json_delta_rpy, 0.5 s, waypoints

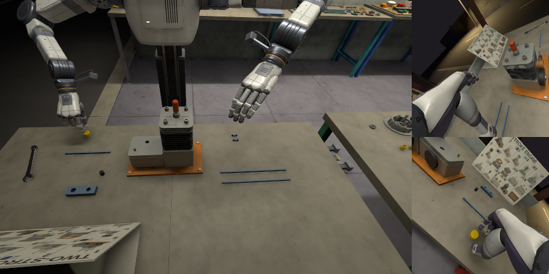R 364 -344 56, 0 1 -100, 98 17 0, 23, tips 15 20 125, 15 73 126, 6 44 74, -10 40 66, -22 39 60. L 546 252 273, 12 -12 -98, -69 70 -17, 96, tips 15 19 119, 21 -112 121, 4 -112 122, -12 -113 118, -28 -111 98. Base. Camera 993 80 626, -69 10 -72, 9 99 5

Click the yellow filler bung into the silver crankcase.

{"right": {"position": {"x": -0.1, "y": -1.7, "z": -3.3}, "rotation": {"roll": -0.6, "pitch": -0.3, "yaw": -0.4}, "thumb": {"thumb_x": 0.2, "thumb_y": 0.0, "thumb_z": 0.0}, "index": {"index_x": -0.1, "index_y": 0.1, "index_z": 0.0}, "middle": {"middle_x": 0.2, "middle_y": -0.5, "middle_z": -0.4}, "ring": {"ring_x": 0.0, "ring_y": 0.0, "ring_z": -0.2}, "little": {"little_x": 0.1, "little_y": 0.0, "little_z": 0.1}}, "left": {"position": {"x": 0.6, "y": 0.2, "z": -0.6}, "rotation": {"roll": 0.0, "pitch": 0.1, "yaw": 0.0}, "thumb": {"thumb_x": 0.0, "thumb_y": 0.2, "thumb_z": -0.2}, "ring": {"ring_x": 0.0, "ring_y": -0.1, "ring_z": 0.0}, "little": {"little_x": -0.4, "little_y": 0.2, "little_z": -0.5}}, "base": {"forward": -0.1, "left": -0.2, "turn_left": 0.0}}
